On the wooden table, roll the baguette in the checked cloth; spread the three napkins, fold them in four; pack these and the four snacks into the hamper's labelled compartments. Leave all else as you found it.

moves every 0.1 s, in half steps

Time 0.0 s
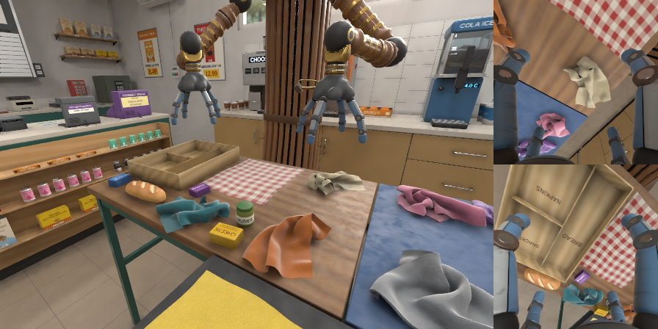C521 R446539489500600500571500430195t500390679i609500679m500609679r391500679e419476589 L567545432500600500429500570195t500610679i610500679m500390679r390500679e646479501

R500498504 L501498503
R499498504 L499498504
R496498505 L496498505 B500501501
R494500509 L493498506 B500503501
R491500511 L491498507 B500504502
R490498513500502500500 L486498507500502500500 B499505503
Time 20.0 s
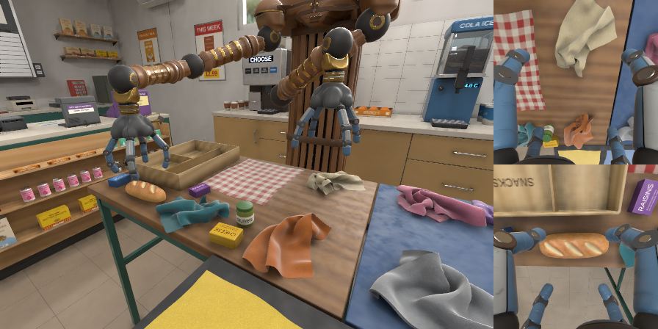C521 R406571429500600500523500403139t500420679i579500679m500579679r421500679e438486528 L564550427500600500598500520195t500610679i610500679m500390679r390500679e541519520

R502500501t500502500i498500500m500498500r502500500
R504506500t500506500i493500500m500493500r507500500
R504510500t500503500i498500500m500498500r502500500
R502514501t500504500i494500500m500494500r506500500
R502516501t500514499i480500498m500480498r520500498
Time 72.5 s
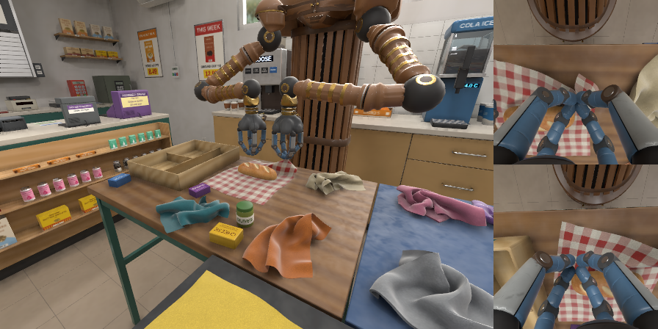C521 R504583503500600500516500401011t500484678i515500679m499515678r485500679e438516583 L541581478500600500598500520005t500513675i510500673m500489674r491501673e629514422

R505506504500504500500t500494500i506500500m500506500r494500500
R505506504500504500500i505500501m500505501
R505506504t500495500i506500500m501506500r495500500
R505506504500502500500r496500500
R503506503500504500500t500496500i504499500m501504500r495500500
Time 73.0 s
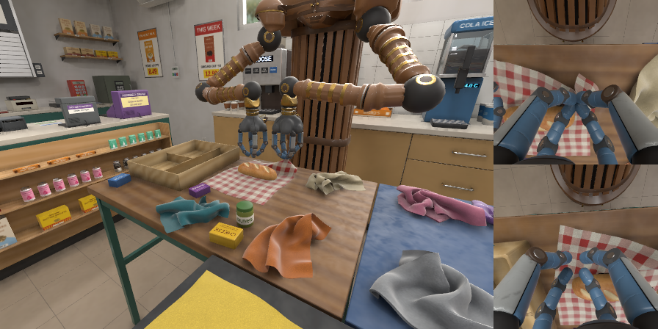C521 R505585503500600500513500401026t500477678i523501678m500523678r478500678e439518584 L541581478500600500598500520005t500513675i510500673m500489674r491501673e629514422

R503506503499504502500t500496500i504499500m500504500r495500500
R505506504499504502500t500495500i505500500m500505500r495500500
R506506507500504500500r496500500
R504506506t500496501i505500501m500505501r495500501
R505506504500502500500t500496501i505500501m500505501r495500501
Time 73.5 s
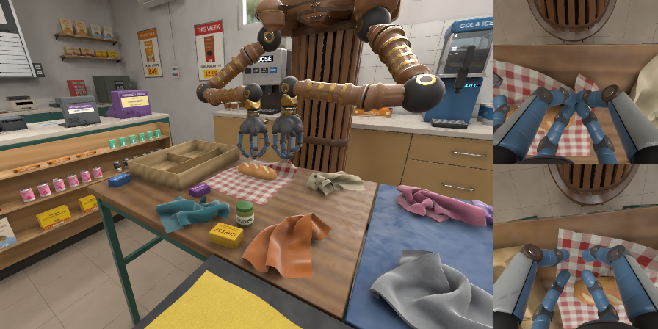C521 R506587504500600500510500401038t500471678i529500679m500529679r471500678e440519585 L541581478500600500598500520005t500513675i510500673m500489674r491501673e629514422

R505506504500504500500t500495500i505500500m500505500r495500500
R505506504500504500500r497500500
R503506503500504500500t500495500i505500500m500505500r495500500
R503506503500504500500t500497500
R505506504500504500500t500495500i505500500m500505500r495500500
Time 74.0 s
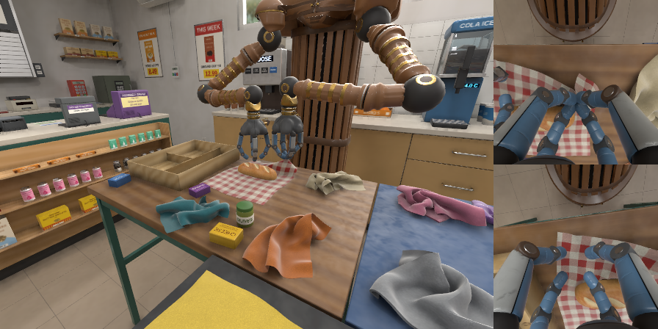C521 R506589505500600500506500400052t500464679i536500679m500536679r464500679e441520586 L541581478500600500598500520005t500513675i510500673m500489674r491501673e629514422

R507506505t500497500
R505506504500502500500t500495500i505500500m500505500r495500500
R503504503500504500500t500497500
R503504503t500496500i505500500m500505500r495500500
R505504504499502502500t500497500
